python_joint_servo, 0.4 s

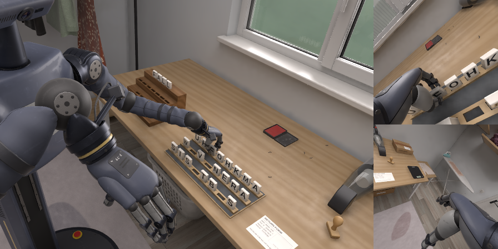R joints 102 50 -68 112 76 -98 58, 513 -203 1225, 0 0 -100, 100 0 0, 96, tips 15 -12 123, 21 106 124, 4 106 125, -13 107 122, -28 104 102. L joints 0 42 -1 97 5 -76 67, 478 523 806, 5 7 -100, -53 -84 -8, 20, tips 15 -30 124, 23 -65 125, 6 -65 125, -10 -41 66, -21 -39 59. Torso joints 720. Base. Camera 680 -490 1646, -26 78 -58, 93 36 8
right.servo_j([1.781, 0.880, -1.179, 1.959, 1.335, -1.715, 1.009])
right.gripper.move(0.096)
right.move_thumb(0.015, -0.012, 0.123)
right.move_index(0.021, 0.106, 0.124)
right.move_middle(0.004, 0.106, 0.125)
right.move_ring(-0.013, 0.107, 0.122)
right.move_little(-0.028, 0.104, 0.102)
left.servo_j([0.005, 0.736, -0.019, 1.694, 0.082, -1.332, 1.163])
left.gripper.move(0.020)
left.move_thumb(0.015, -0.030, 0.124)
left.move_index(0.023, -0.065, 0.125)
left.move_middle(0.006, -0.065, 0.125)
left.move_ring(-0.010, -0.041, 0.066)
left.move_little(-0.021, -0.039, 0.059)
torso.move(0.720)
base.move(0.000, 0.000, 0.000)

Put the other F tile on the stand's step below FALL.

left.servo_j([0.004, 0.732, -0.021, 1.685, 0.075, -1.323, 1.166])
left.gripper.move(0.014)
left.move_thumb(0.015, -0.032, 0.124)
left.move_index(0.023, -0.061, 0.125)
left.move_middle(0.006, -0.061, 0.125)
left.move_ring(-0.010, -0.040, 0.066)
